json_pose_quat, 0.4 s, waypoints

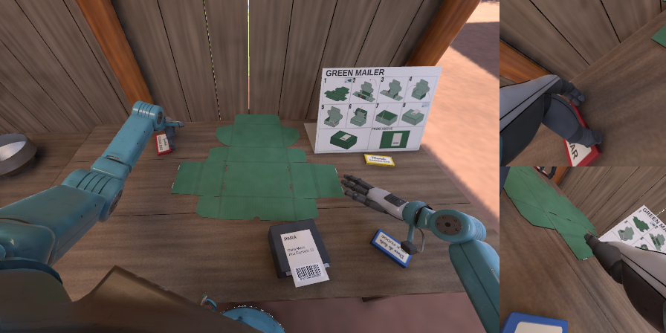R 541 -204 783, 18 18 -97, 68 69 25, 28, tips 55 104 74, 26 141 101, 4 153 102. L 603 526 796, 0 0 -100, -82 -58 0, 68, tips 15 -6 125, 21 -88 125, 4 -89 125. Base. Head 20 50. Camera 151 26 1333, 61 22 -77, 34 -94 0
{"right": {"position": [0.541, -0.204, 0.783], "rotation": [0.048, 0.375, 0.918, 0.118], "gripper": 0.028, "thumb": [0.055, 0.104, 0.074], "index": [0.026, 0.141, 0.101], "middle": [0.004, 0.153, 0.102]}, "left": {"position": [0.603, 0.526, 0.796], "rotation": [0.000, -0.888, 0.460, 0.000], "gripper": 0.068, "thumb": [0.015, -0.006, 0.125], "index": [0.021, -0.088, 0.125], "middle": [0.004, -0.089, 0.125]}, "base": [0.000, 0.000, 0.000], "head": [0.346, 0.871]}

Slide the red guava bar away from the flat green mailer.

{"right": {"thumb": [0.056, 0.104, 0.074], "index": [0.027, 0.143, 0.097]}, "left": {"position": [0.536, 0.595, 0.796], "rotation": [-0.001, -0.888, 0.460, 0.000], "thumb": [0.015, -0.005, 0.125], "index": [0.021, -0.089, 0.125]}}
